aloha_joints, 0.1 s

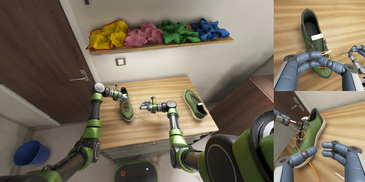R joints 14 5 74 82 -94 28, 565 -118 973, 59 63 -50, 48 -77 -41, 10, tips 0 -14 130, 12 13 131, -12 13 131. L joints -6 18 82 57 -92 76, 610 28 1025, 26 -33 -91, -35 -91 23, 0, tips 0 4 127, 12 -3 129, -12 -2 129. Torso joints 790. Base. Camera 107 -11 1787, 59 -9 -80, -15 -99 0
[-0.109, 0.317, 1.437, 0.990, -1.604, 1.330, 0.00, 0.000, 0.004, 0.127, 0.012, -0.003, 0.129, -0.012, -0.002, 0.129, 0.237, 0.079, 1.295, 1.436, -1.638, 0.486, 0.08, 0.000, -0.014, 0.130, 0.012, 0.013, 0.131, -0.012, 0.013, 0.131, 0.790, 0.000, 0.000, 0.000]

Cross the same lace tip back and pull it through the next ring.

[-0.109, 0.317, 1.438, 0.990, -1.604, 1.330, 0.00, 0.000, -0.005, 0.120, 0.012, 0.006, 0.125, -0.012, 0.004, 0.124, 0.237, 0.079, 1.295, 1.436, -1.638, 0.486, 0.08, 0.000, -0.014, 0.130, 0.012, 0.014, 0.131, -0.012, 0.013, 0.131, 0.790, 0.000, 0.000, 0.000]
